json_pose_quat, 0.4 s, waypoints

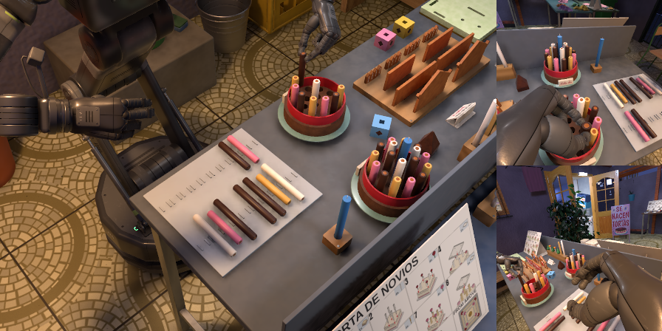R 411 -247 1157, -15 78 -61, 88 39 28, 24, tips 15 27 124, 23 66 126, 7 66 125, -10 40 66, -21 39 60. L 409 248 993, -8 -63 -77, -100 8 4, 4, tips 15 -32 124, 16 -56 125, 7 -45 63, -10 -43 56, -21 -40 52. Base. Camera 1104 -602 1932, -45 42 -79, 68 73 0
{"right": {"position": [0.411, -0.247, 1.157], "rotation": [0.285, -0.437, -0.783, -0.339], "gripper": 0.024, "thumb": [0.015, 0.027, 0.124], "index": [0.023, 0.066, 0.126], "middle": [0.007, 0.066, 0.125], "ring": [-0.010, 0.040, 0.066], "little": [-0.021, 0.039, 0.060]}, "left": {"position": [0.409, 0.248, 0.993], "rotation": [0.260, 0.644, -0.686, 0.217], "gripper": 0.004, "thumb": [0.015, -0.032, 0.124], "index": [0.016, -0.056, 0.125], "middle": [0.007, -0.045, 0.063], "ring": [-0.010, -0.043, 0.056], "little": [-0.021, -0.040, 0.052]}, "base": [0.000, 0.000, 0.000]}

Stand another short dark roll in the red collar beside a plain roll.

{"right": {"position": [0.410, -0.247, 1.157], "middle": [0.007, 0.065, 0.125]}, "left": {"position": [0.407, 0.248, 0.964], "rotation": [0.259, 0.645, -0.686, 0.217], "gripper": 0.000, "thumb": [0.016, -0.042, 0.121], "index": [0.018, -0.046, 0.122], "middle": [0.006, -0.044, 0.063], "little": [-0.021, -0.041, 0.052]}}
